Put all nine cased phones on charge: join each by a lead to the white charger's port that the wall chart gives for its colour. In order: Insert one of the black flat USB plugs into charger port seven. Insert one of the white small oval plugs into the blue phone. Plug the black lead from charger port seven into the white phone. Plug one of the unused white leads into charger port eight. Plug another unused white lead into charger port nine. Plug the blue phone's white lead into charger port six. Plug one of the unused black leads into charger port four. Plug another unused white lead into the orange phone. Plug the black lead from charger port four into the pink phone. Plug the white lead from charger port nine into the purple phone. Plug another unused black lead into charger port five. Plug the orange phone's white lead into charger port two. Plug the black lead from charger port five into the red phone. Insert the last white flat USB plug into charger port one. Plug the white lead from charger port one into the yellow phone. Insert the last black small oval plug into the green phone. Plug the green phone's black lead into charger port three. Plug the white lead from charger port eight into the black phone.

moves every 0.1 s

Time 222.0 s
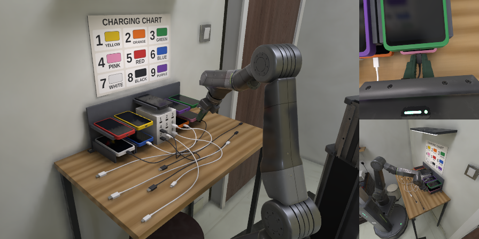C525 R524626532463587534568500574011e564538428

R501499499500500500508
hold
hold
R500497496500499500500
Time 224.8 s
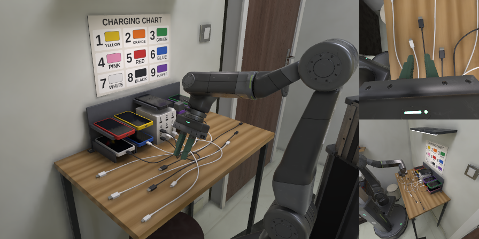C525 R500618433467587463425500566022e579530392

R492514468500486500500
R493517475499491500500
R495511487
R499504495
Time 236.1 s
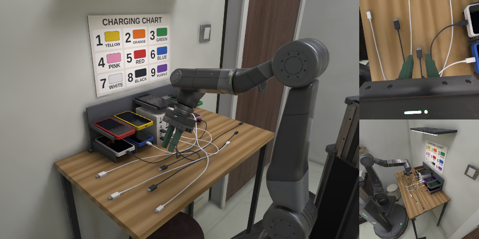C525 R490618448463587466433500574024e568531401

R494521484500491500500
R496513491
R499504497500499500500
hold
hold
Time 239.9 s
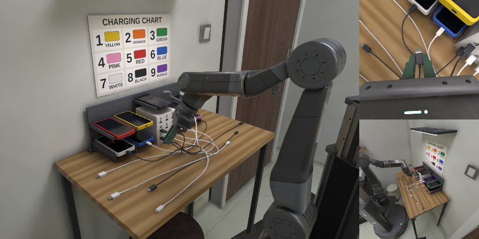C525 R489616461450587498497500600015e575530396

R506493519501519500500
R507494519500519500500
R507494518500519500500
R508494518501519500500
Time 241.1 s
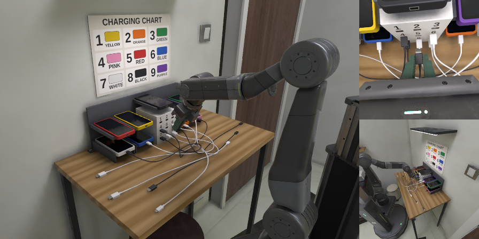C525 R498616486463587533567500574015e571531400

R488510511
R496503503
hold
hold
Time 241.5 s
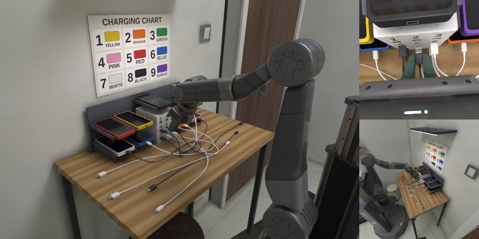C525 R494620491463587534567500574015e567532403

R498499501
R495499504
R494499505
R495499504
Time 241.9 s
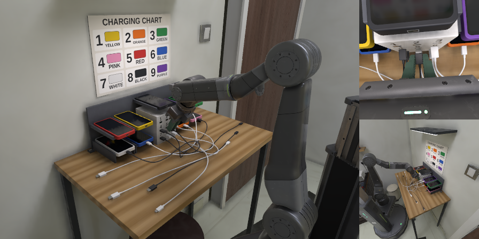C525 R492619492463587534567500574015e565532405

R495499504
R493499505
R491499507
R490499508
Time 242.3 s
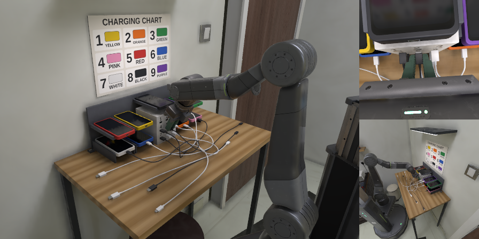C525 R491620493464587533567500574015e563532407

hold
R494499505
R498499501
R502499498
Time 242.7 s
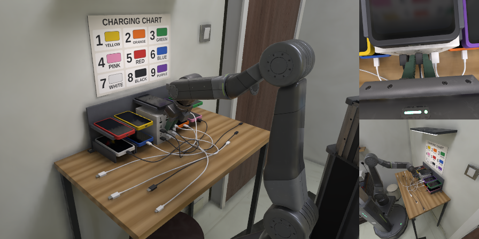C525 R490620494464587533568500574015e563533407

R503499497
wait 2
R502498498500500500510
R502498498500500500508
hold
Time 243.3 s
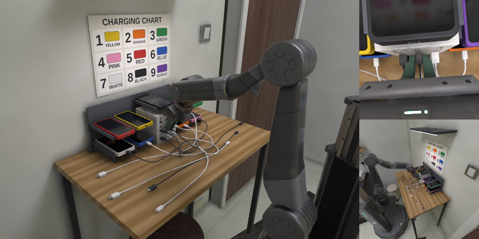C525 R490620494463586534567500574015e564532406

hold
hold
hold
R501492491
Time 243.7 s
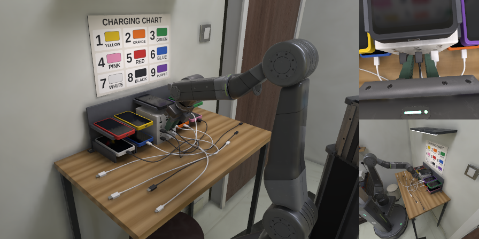C525 R491619493463586534567500574023e564532406

R503477478
R499472465
R489480458
R480490456500500499493
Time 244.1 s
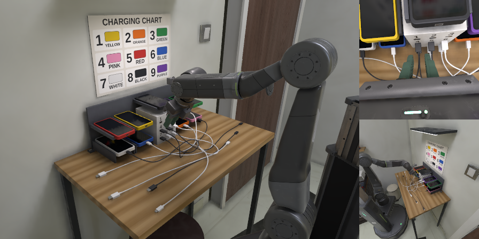C525 R489610480463586534567500574023e572531397

R475497456
R471501457499500500487
R469503459
R467505461500500501496
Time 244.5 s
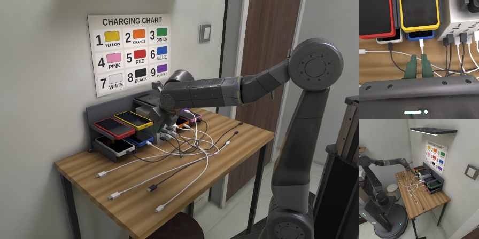C525 R477610462464587534568499573010e572530395

R464506464
R462508467500499500495
R460509469
R459512472
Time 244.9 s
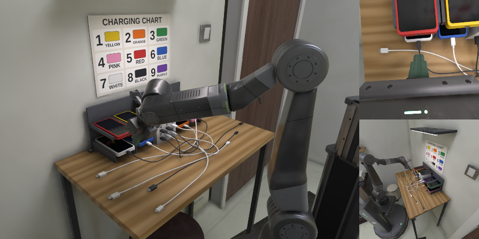C525 R461613447464587535568499574000e563532395

R459516475
R464520482
R474522491
R486518497
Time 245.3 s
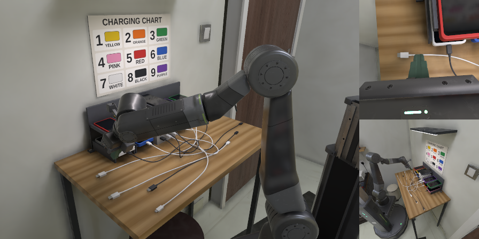C525 R445622439464587534568499574000e548535395

R495508499
hold
hold
hold
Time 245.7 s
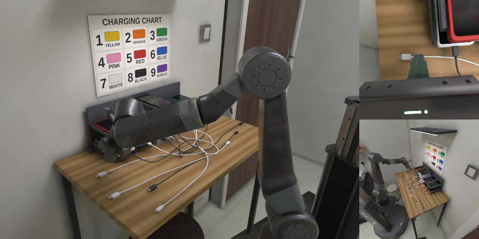C525 R444624439463587534567499574000e546536396

hold
hold
R501499500
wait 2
R493516508
R486531515
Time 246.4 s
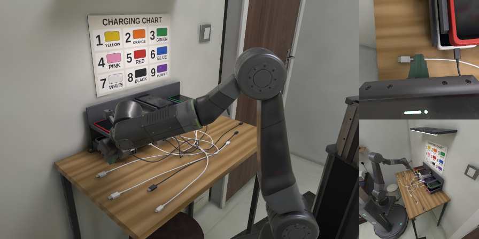C525 R442629441464587534567499574000e543536396

R489526512
R498511503
R503502498
R504500496
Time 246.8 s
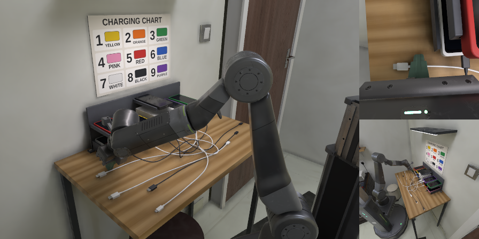C525 R440634443463587534567499574000e538539398

R509499492
R514499487
R515499486
R513498489
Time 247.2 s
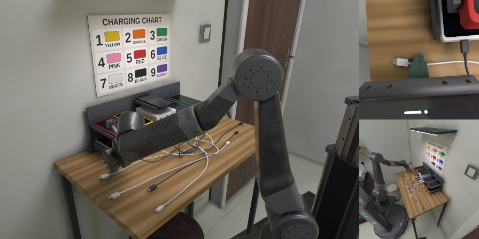C525 R445634438463587534567499574000e542537396

R508491493499495500500
R502484497500489500510
R499486499500486500500
R498492498500484500519
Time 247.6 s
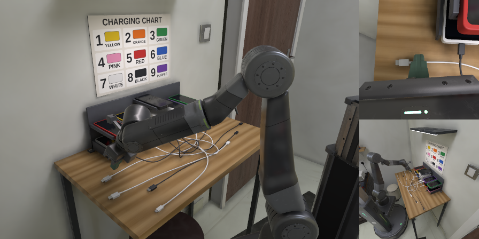C525 R446629437458587527554500584000e547535396

R497495497500482500500
R497495496500482500528
R497495495500482500500
R498495495500482500503
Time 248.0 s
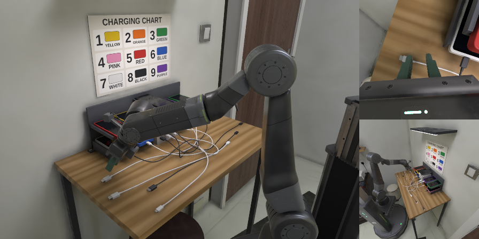C525 R444627435452587515529499596031e549535397

R498496495500482500500
R497496495500482500500
R498496495500482500500
R498496495500482500500
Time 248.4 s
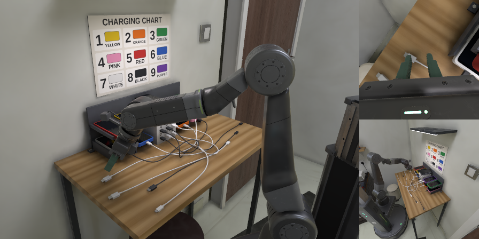C525 R443626433450587502502499600031e549535398

R498497495500483500500
R498497495500483500500
R498496494500482500500
R498496495500482500500
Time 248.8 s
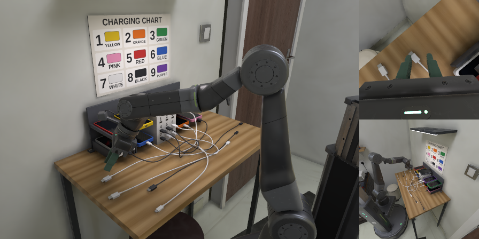C525 R442625431451587490479499598031e548535400

R498497495499482500500
R498497495499483500500
R499498496500490500500
R501499498
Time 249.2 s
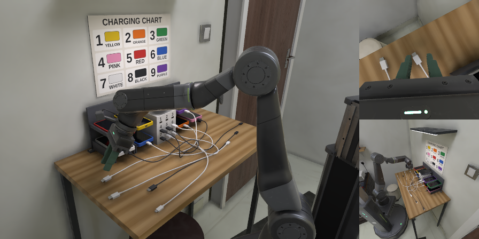C525 R441624429455587479458500591031e545537403

hold
R501499499500500500500
hold
hold
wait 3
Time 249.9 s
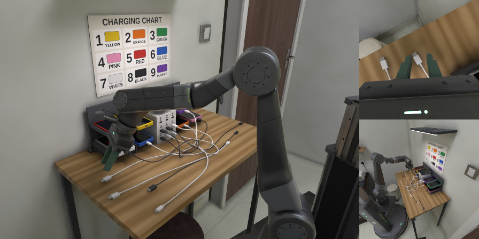C525 R441624429455587479458500591031e545536403

R501516498500497500500
R501530496500495500500
R501527497
R501514499500499500500
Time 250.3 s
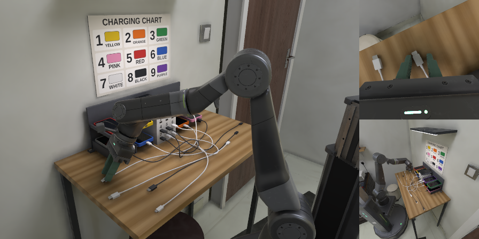C525 R441634428456587477454500589031e541538404

R501505499
hold
hold
R501501499500500500469
hold
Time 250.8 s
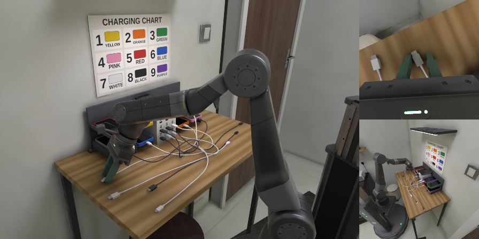C525 R441634428456587477454500589031e540538404

hold
hold
hold
hold
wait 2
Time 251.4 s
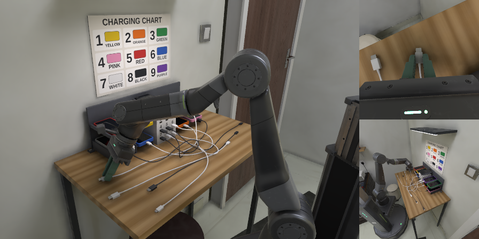C525 R441634428456586477454500589015e540538404

R511483496500503499500
R521467493500506499500
R529463492501511501500
R532473494500516500500
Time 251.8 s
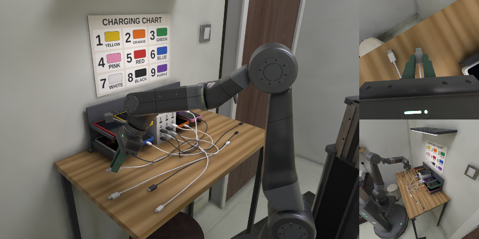C525 R450622426453587483465500594015e552534400

R534479495500518500500
R536483496500518500500
R538486499500518500500
R538487504500519500500
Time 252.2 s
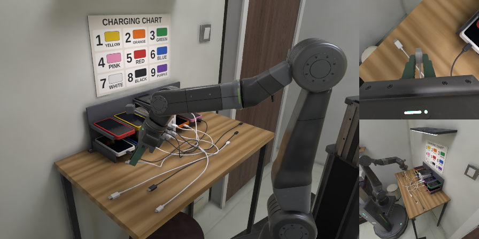C525 R466616425450586496493500600015e572530394

R537488509500519499500
R536489513500518499500
R535490518501518500500
R533491522501518500500
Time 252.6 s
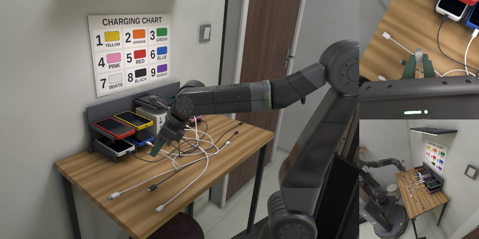C525 R480611431451586508517500599015e589531390

R531492525500518499500
R529492528500519499500
R528493530500519500500
R527494531501518500500
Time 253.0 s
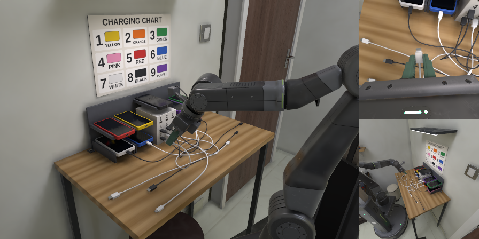C525 R495608445455587523547501589015e596532386

R525494533501518499500
R522494535500518499500
R519494539500514500500
R515494543501509500500
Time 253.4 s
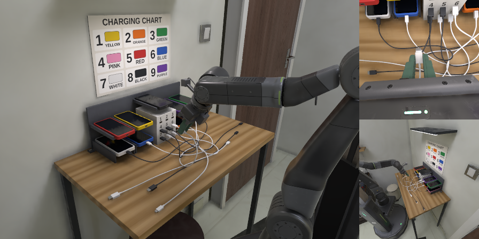C525 R504605461462587532565501576015e595532384

R506495548501505499500
R495497550
R486505549
R480513544
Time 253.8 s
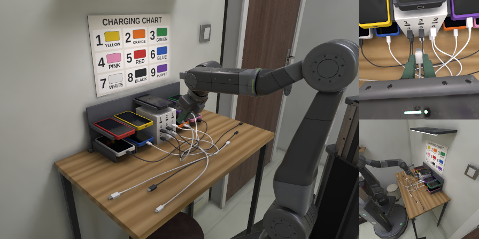C525 R501606482464587534568500574015e581530391

R478516534
R479515522
R487509511
hold
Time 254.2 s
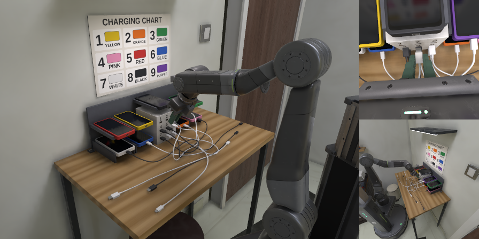C525 R494611490464587534568499574015e569531401

hold
hold
hold
R497499501
R494499503
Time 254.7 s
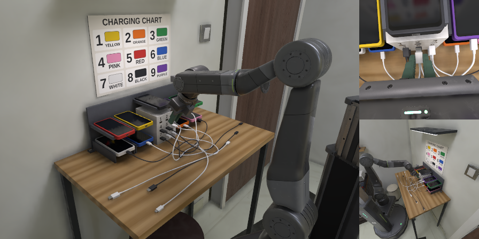C525 R494611490464587534568499574015e569531401

R494500504
R495499504
R495499505
R493500506
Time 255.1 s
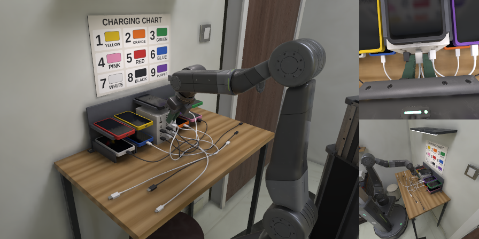C525 R491611492464587533568499574015e567532403

R491500507
R490500508
R492500506
hold
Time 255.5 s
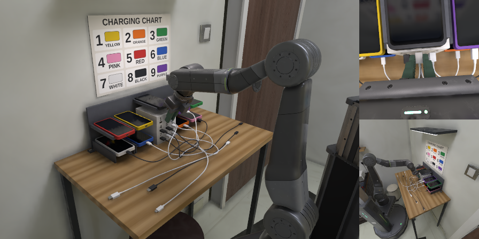C525 R490611493465588532568499574015e565532405

hold
R497500502
R501500498
R502499497
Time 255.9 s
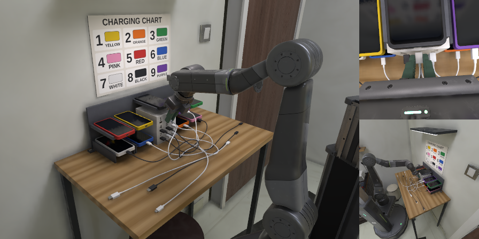C525 R490611493464587534568499574015e566532404

hold
R501499498
hold
R501499498500500500510
R501499498500500500508
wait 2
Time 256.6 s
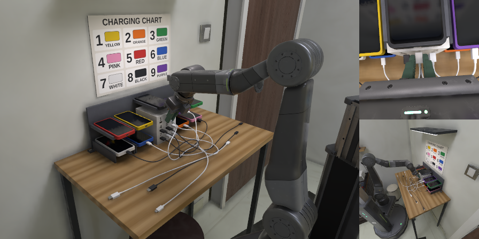C525 R490611493463587534568499574015e566532404

hold
hold
R502497499500501500500
R513486499500505500500
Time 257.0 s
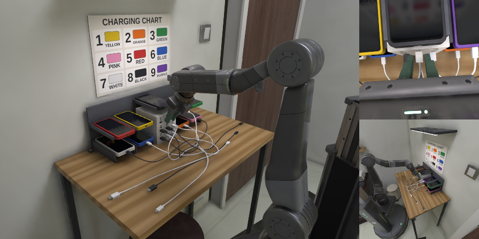C525 R491610493464587534568499573023e567532403

R526475500500509500500
R533476506500514500500
R535484513500518500500
R535492519500519500500
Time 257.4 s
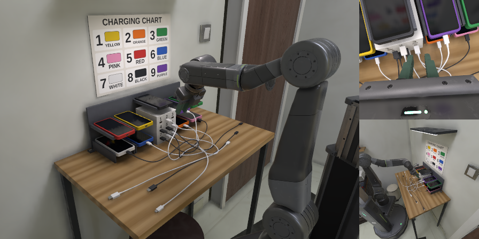C525 R502602495470587540579500561023e573531399

R535496521500519500500
R534499522500519500500
R534500522500519500500
R534501522501519499500
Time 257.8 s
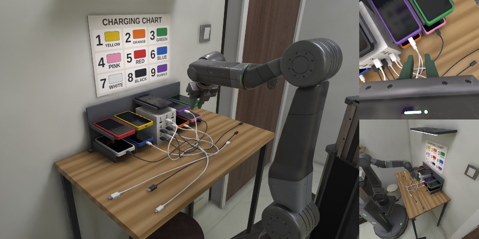C525 R519601506483587547594501533023e573531400

R535502522501519499500
R535504521500519500500
R535506520500519500500
R534507519501519499500
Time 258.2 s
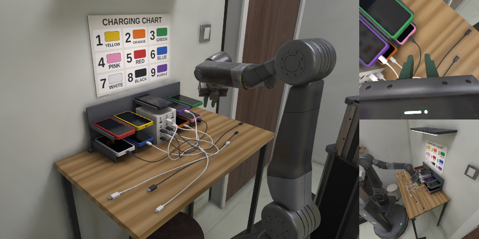C525 R534603516497587549600500505023e571531404

R534507518501519499500
R535509517500519500500
R536510517500519500500
R535512516501519499500
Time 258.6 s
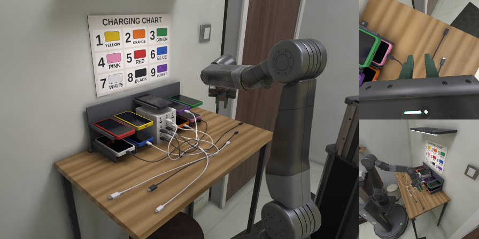C525 R549607524512587548597500476023e569532411

R534512516501519499500
R534513516500519500500
R534515516500519500500
R532517515501519499500
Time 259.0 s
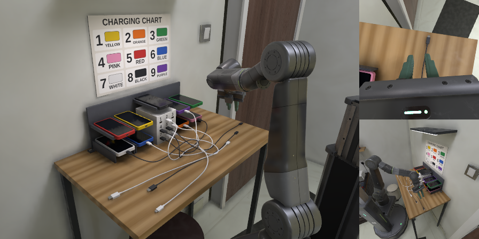C525 R565613532525587543586500449023e568535421

R530519514501518499500
R524521512500514500500
R518521510500509500500
R510513505
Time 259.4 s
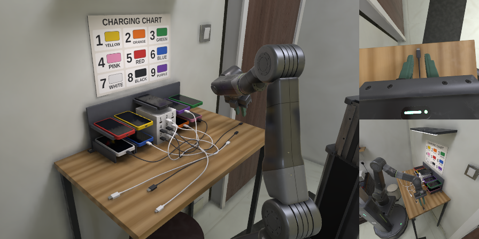C525 R575622538534587537573500432023e567538432

hold
hold
hold
hold
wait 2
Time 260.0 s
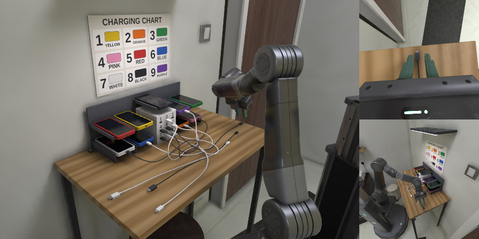C525 R576623538534586537573500432023e567539432

R499499499
hold
R499500499500501500500
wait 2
R500513503
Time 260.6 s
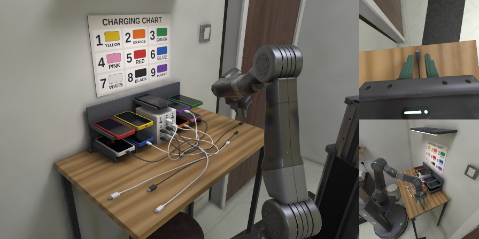C525 R576624538535587536573500431023e567539432

R500526506
R500524505
R500513501
R500507499
